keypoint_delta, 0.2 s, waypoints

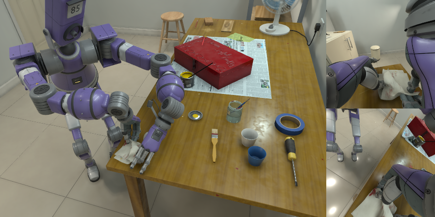R -187 747 720, -7 95 -32, 30 32 90, 0, tips 15 34 123, 21 49 125, 4 47 125, -12 44 120. L -138 748 647, -51 85 10, 23 3 97, 47, tips 17 -43 124, 24 -133 109, 4 -77 125, -16 -134 108. Camera 767, -4 63 77, 100 6 0

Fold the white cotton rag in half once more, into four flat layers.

R500500500t504532485i498482490m501488493r500499499 L499502500505501516497501485t499517501i500498499m499497502r500500500
